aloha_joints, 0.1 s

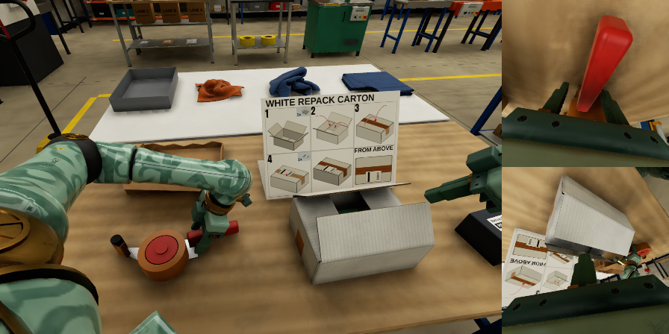R joints 92 21 -81 67 132 -84 -24, 590 -27 234, 0 56 -83, -100 0 0, 0. L joints 58 61 -78 106 115 -127 -123, 333 378 24, -38 28 -88, -58 -82 -1, 61. Torso joints 329. Base. Head 38 41. Camera 136 52 573, 59 46 -66, 61 -79 0
[1.004, 1.058, -1.356, 1.849, 2.011, -2.223, -2.152, 0.55, 1.611, 0.370, -1.417, 1.172, 2.301, -1.462, -0.418, 0.00, 0.329, 0.000, 0.000, 0.000, 0.662, 0.716]

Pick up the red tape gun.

[0.999, 1.060, -1.353, 1.851, 2.003, -2.216, -2.156, 0.55, 1.611, 0.370, -1.417, 1.171, 2.301, -1.462, -0.418, 0.00, 0.329, 0.000, 0.000, 0.000, 0.661, 0.716]
